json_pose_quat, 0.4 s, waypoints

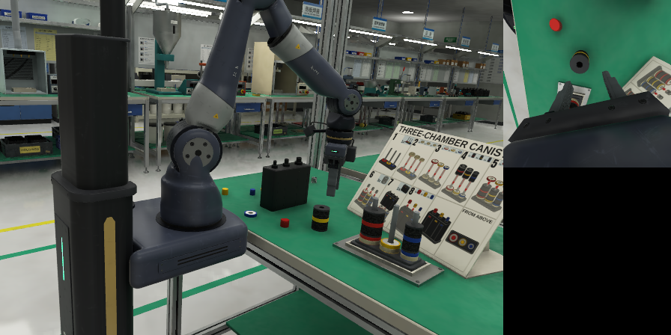R 393 -146 114, 0 0 -100, 86 51 0, 59. Base. Camera -428 -757 413, 64 73 -25, 76 -64 7
{"arm": {"position": [0.393, -0.146, 0.114], "rotation": [0.000, -0.496, -0.868, 0.002], "gripper": 0.059}, "base": [0.000, 0.000, 0.000]}

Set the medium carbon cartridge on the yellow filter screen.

{"arm": {"position": [0.399, -0.121, 0.099], "rotation": [0.000, -0.500, -0.866, 0.002]}}
